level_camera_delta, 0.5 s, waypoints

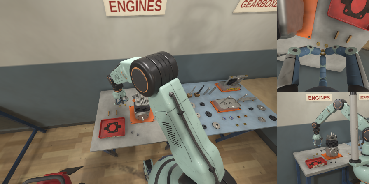R -137 621 420, 0 100 1, -99 0 11, 15, tips 0 -15 132, 13 8 132, -13 8 132. Base. Head -8 50. Camera 744, 0 77 64, 100 0 0

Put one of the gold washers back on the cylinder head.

R568331464499500500485t500507495i491495493m510495493 B500500500
